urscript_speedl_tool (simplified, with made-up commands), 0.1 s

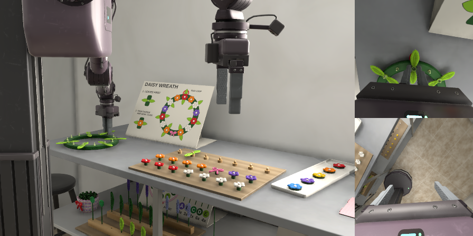R 99 103 722, 0 100 0, 8 0 -100, 110. L -332 394 1757, 0 100 0, 85 0 -53, 15. Base. Camera 434, 0 18 98, 100 -1 0

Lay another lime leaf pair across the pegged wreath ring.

right: speedl(in_tool([0.000, 0.000, 0.000, 0.00, 0.00, 0.00]), a=5)
right: rq_move(0)
left: speedl(in_tool([-0.003, 0.002, 0.030, 0.00, 0.00, 0.00]), a=5)
left: rq_move(235)
set_base([0.000, 0.000, 0.00])
